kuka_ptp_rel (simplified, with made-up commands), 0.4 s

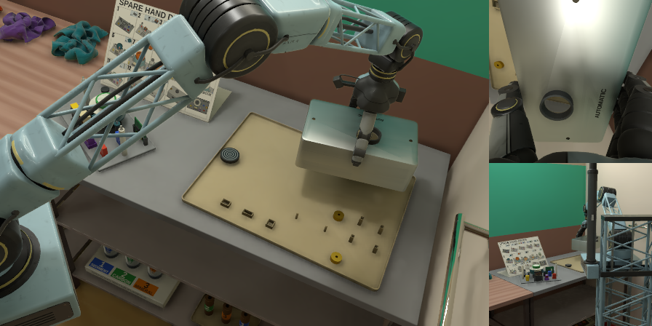R joints 2 53 12 61 -10 67 -39, 922 71 1043, 1 1 -100, 66 75 1, 152, tips 0 -99 172, 30 97 174, 0 97 174, -30 97 174. Torso joints 551. Base. Camera 196 -561 1823, 37 59 -72, 89 -44 9

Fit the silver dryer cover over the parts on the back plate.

PTP_REL {A1 -0.53, A2 -6.93, A3 3.30, A4 10.20, A5 -1.85, A6 -2.46, A7 -8.45}
